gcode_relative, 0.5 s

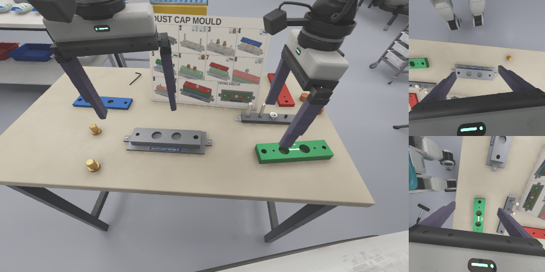R 399 -232 177, -2 7 -100, 98 -19 -3, 128. L 435 71 228, 0 0 -100, 0 100 0, 128. Base. Camera 145 -13 467, 62 -11 -77, -18 -98 0

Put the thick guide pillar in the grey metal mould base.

T1 G91 G1 X3.6 Y-4.4 Z2.4 A-3.2 B-0.8 C-2.4 S128.0
